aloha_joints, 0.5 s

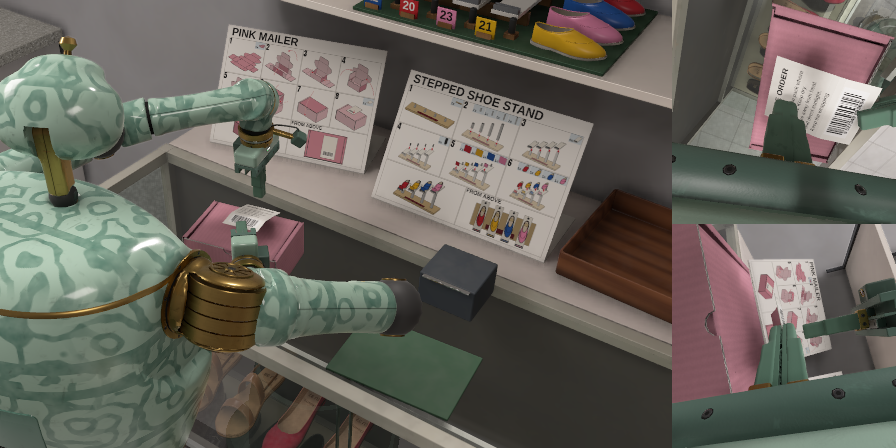R joints 67 34 -108 117 -28 -70 40, 473 -8 134, 83 56 0, 1 -1 100, 0. L joints 91 0 -80 53 118 -116 5, 566 3 164, 2 1 -100, -100 -7 -2, 0. Torso joints 388. Base. Camera -617 -700 1105, 73 33 -60, 42 -91 2
[1.583, -0.007, -1.403, 0.917, 2.063, -2.026, 0.088, 0.00, 1.176, 0.602, -1.888, 2.046, -0.488, -1.225, 0.691, 0.00, 0.388, 0.000, 0.000, 0.000]

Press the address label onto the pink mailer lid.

[1.517, 0.002, -1.415, 0.938, 1.984, -1.959, 0.065, 0.00, 1.154, 0.592, -1.891, 2.008, -0.496, -1.199, 0.703, 0.00, 0.388, 0.000, 0.000, 0.000]
